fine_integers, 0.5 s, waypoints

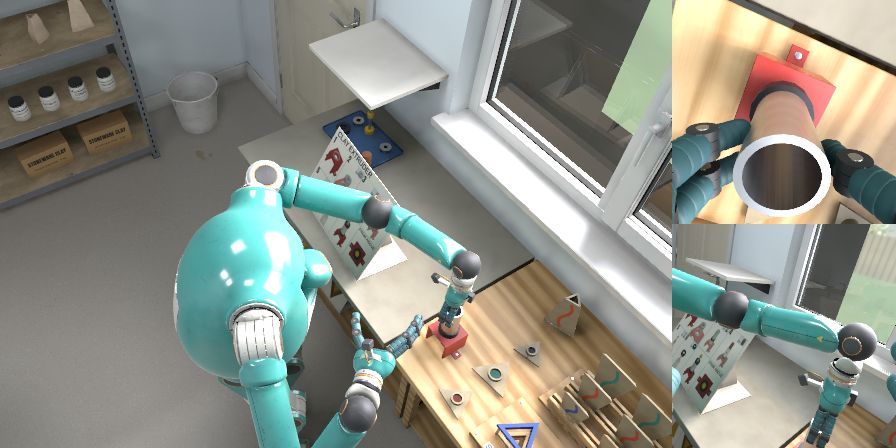R 306 -237 445, 37 93 -7, 89 -34 29, 126, tips 0 -75 146, 12 74 147, -12 74 147. L 538 -65 162, 1 0 -100, 68 73 1, 39, tips 0 28 145, 12 -28 146, -12 -28 146. Base. Camera 125 -933 1665, 6 63 -78, 100 -8 1
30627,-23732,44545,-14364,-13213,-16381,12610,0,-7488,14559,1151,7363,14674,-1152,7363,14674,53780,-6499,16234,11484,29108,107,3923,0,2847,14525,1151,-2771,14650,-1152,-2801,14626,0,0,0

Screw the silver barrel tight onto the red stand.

30579,-23779,44538,-14364,-13211,-16381,12610,0,-7487,14560,1152,7360,14675,-1152,7360,14675,53796,-6632,16324,24984,18843,223,2469,0,26,13413,1151,-487,13950,-1152,-632,14013,-6,2,-1
